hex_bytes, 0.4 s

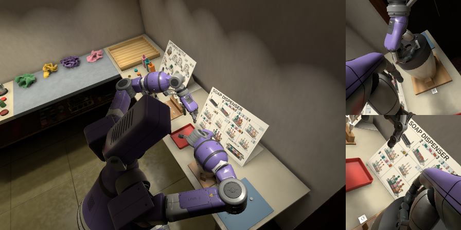R 63 953 643, 1 100 1, 52 -1 85, 4, tips 18 33 106, 18 60 108, 6 45 63, -10 43 56. L -1 890 783, 1 100 0, -63 0 78, 45, tips 15 -6 124, 15 -88 125, 7 -44 74, -10 -40 66. Base. Camera 1151, -8 74 67, 99 11 0

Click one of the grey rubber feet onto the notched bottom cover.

7FA8047F9800800800E967FF7B68197F886A821800800800800800800800800800800800800881800800800800800800800800800800800800800800800
